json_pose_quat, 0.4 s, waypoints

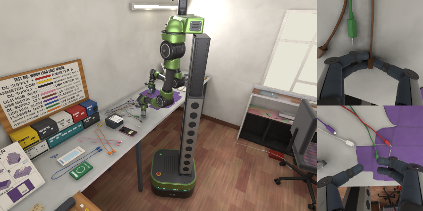R 276 -346 924, -3 -3 -100, -38 -92 4, 27, tips 0 -22 129, 12 22 131, -12 22 131. L 325 -111 800, -2 4 -100, -6 -100 -4, 7, tips 0 13 128, 12 -11 131, -12 -10 131. Base. Camera 85 1298 1757, 6 -86 -50, -100 -8 2
{"right": {"position": [0.276, -0.346, 0.924], "rotation": [0.018, 0.980, -0.196, -0.014], "gripper": 0.027, "thumb": [0.000, -0.022, 0.129], "index": [0.012, 0.022, 0.131], "middle": [-0.012, 0.022, 0.131]}, "left": {"position": [0.325, -0.111, 0.800], "rotation": [0.018, -0.999, 0.031, 0.010], "gripper": 0.007, "thumb": [0.000, 0.013, 0.128], "index": [0.012, -0.011, 0.131], "middle": [-0.012, -0.010, 0.131]}, "base": [0.000, 0.000, 0.000]}

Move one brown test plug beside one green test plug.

{"right": {"position": [0.276, -0.345, 0.924], "rotation": [0.020, 0.981, -0.192, -0.016], "index": [0.012, 0.022, 0.130], "middle": [-0.012, 0.023, 0.131]}, "left": {"position": [0.325, -0.111, 0.799], "rotation": [0.019, -0.999, 0.027, 0.011], "thumb": [0.000, 0.014, 0.128], "index": [0.012, -0.012, 0.131], "middle": [-0.012, -0.012, 0.131]}, "base": [0.000, 0.000, 0.001]}
